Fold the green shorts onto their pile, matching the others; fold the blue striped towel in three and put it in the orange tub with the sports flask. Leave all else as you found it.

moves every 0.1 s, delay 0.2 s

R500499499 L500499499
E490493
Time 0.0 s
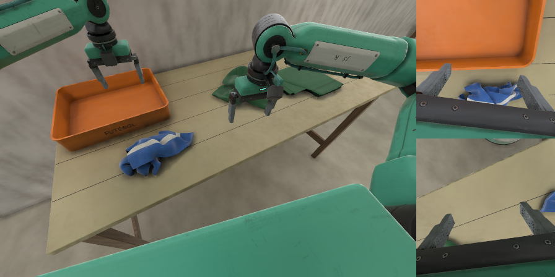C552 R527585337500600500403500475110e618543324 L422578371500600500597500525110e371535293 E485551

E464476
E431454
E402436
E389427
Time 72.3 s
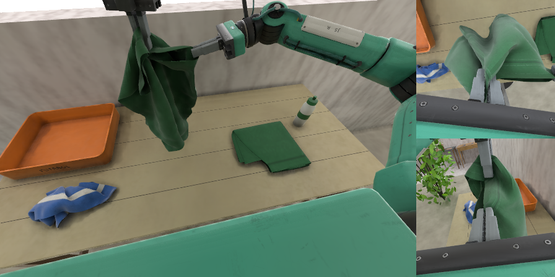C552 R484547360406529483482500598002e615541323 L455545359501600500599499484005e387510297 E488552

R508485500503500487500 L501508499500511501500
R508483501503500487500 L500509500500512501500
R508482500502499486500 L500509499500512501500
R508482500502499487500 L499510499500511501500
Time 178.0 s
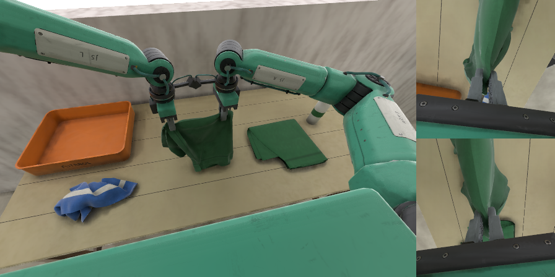C552 R509602353500600501473499596010e598566334 L463602340500600500527500404010e395503296 E488552

R509480481500501500500e510480496 L508480483
R510480480e511484495 L509480481500501500500
R509482481 L509481483500502500500
R507486485500501499500 L507486487
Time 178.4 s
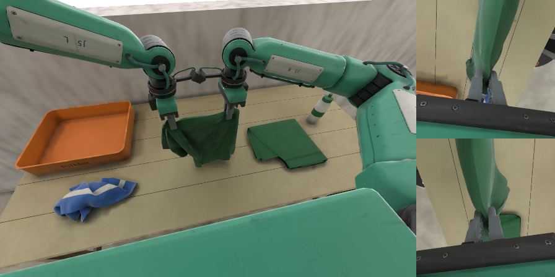C552 R512593345500600501475499597010e602558333 L467593334500600500525500403010e395497292 E488552

R504492491 L503492491
R501496496
hold
L500499499
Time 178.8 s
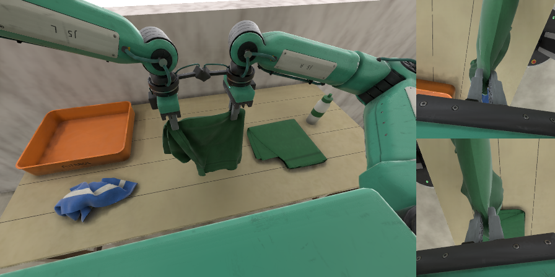C552 R515589341500600500476500597010e605555331 L469589329500600500524500403010e395494289 E488552

R500498499
hold
hold
hold
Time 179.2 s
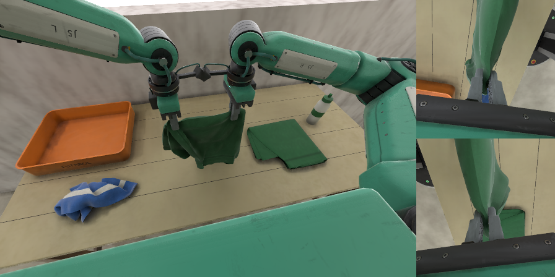C552 R515589341500600500476500597010e605555331 L469589329500600500524500403010e395494289 E488552

hold
B500495500
B500486500
L501499499 B500476500
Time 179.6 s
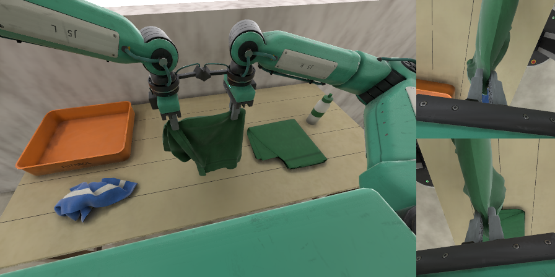C552 R515589341500600500476500597010e605555331 L469589329500600500524500403010e395494289 E488552

B500467500
B500458500
B500449500
B500443500
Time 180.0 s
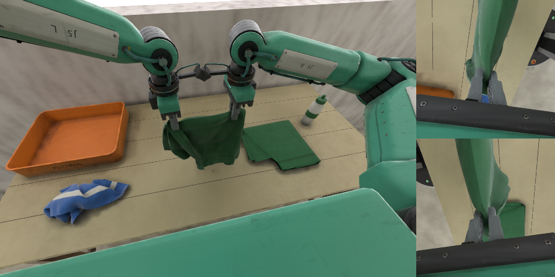C552 R515589341501600500476500597010e606555331 L470589329500600500524500403010e396494289 E488552

B500437501
B500433501
B500430500
B500430500
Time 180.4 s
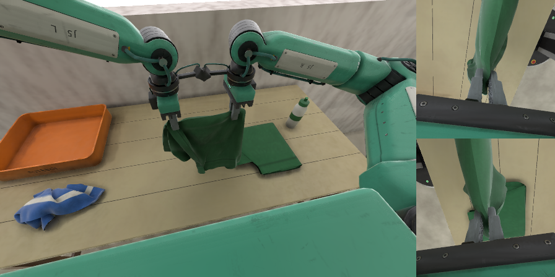C552 R515589341500600500476500597010e602555330 L469589329500600500524500403010e392494289 E488552

B500430500
B500432500
B500436500
B500440500
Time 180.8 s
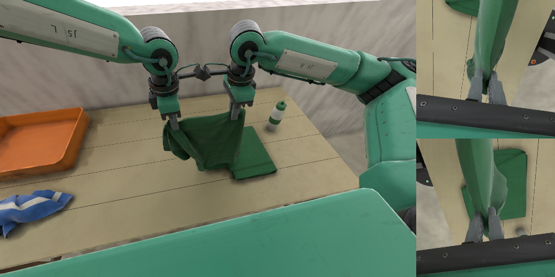C552 R515589341500600500476500597010e601555330 L469589329500600500524500403010e391494288 E488552

B500447500
B500454500
B500463500
B500472500
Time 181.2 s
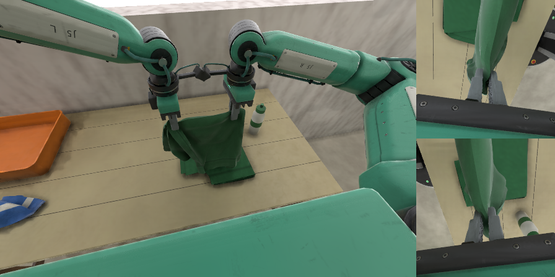C552 R515589341500600500476500597010e601554331 L469589329500600500524500403010e392494288 E488552

B500482500
hold
hold
hold
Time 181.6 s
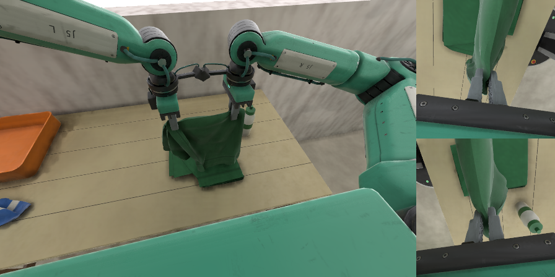C552 R514589340500600500476500597010e603554331 L468589329500600500524500403010e394494289 E488552

hold
hold
hold
hold
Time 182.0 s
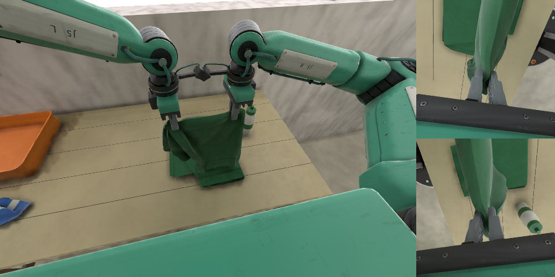C552 R515589341500600500476500597010e605555331 L469589329500600500524500403010e395494289 E488552

hold
hold
hold
hold
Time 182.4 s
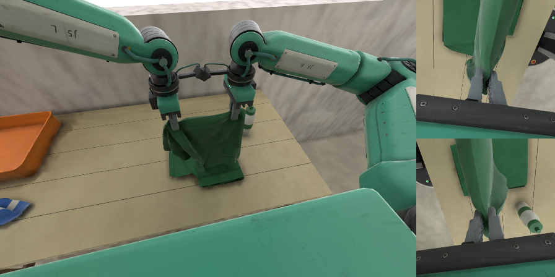C552 R515589341500600500476500597010e605555331 L469589329500600500524500403010e395494289 E488552

hold
hold
hold
hold
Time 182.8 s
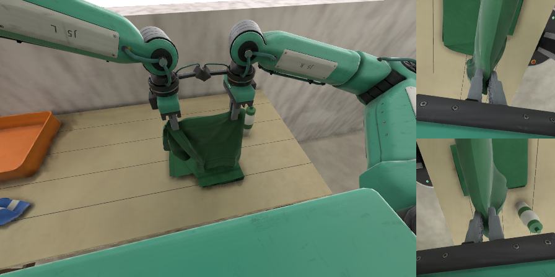C552 R515589341500600500476500597010e605555331 L469589329500600500524500403010e395494289 E488552

hold
hold
hold
hold
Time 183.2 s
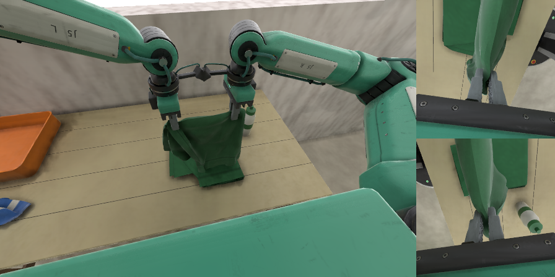C552 R515589341500600500476500597010e605555331 L469589329500600500524500403010e395494289 E488552

hold
hold
hold
hold
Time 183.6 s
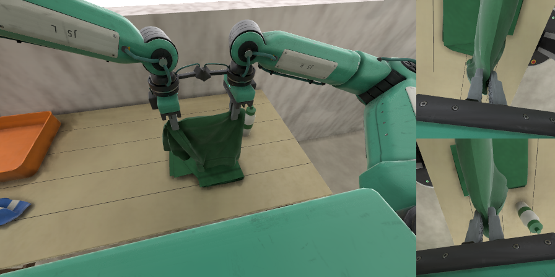C552 R515589341500600500476500597010e605555331 L469589329500600500524500403010e395494289 E488552

hold
hold
hold
hold
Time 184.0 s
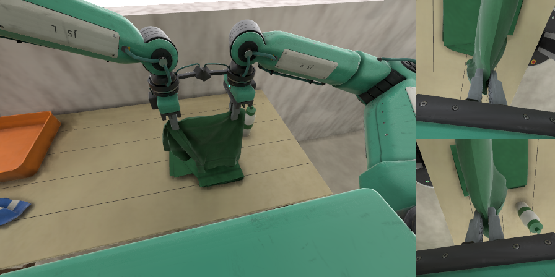C552 R515589341500600500476500597010e605555331 L469589329500600500524500403010e395494289 E488552

hold
hold
hold
hold
